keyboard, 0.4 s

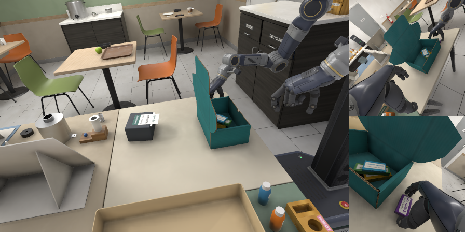R 147 568 890, 4 98 -21, -95 -3 -31, 65, tips 15 7 124, 24 87 126, 7 88 125, -10 41 66, -22 39 59. L 321 364 515, 0 100 1, 93 0 -37, 70, tips 15 -4 125, 24 -89 126, 6 -89 125, -10 -40 66, -21 -40 59. Base. Camera 1363, -6 57 82, 99 11 0

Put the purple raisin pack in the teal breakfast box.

R> x23 thumb 0 4 0 index 0 -5 0 middle 0 -4 -1
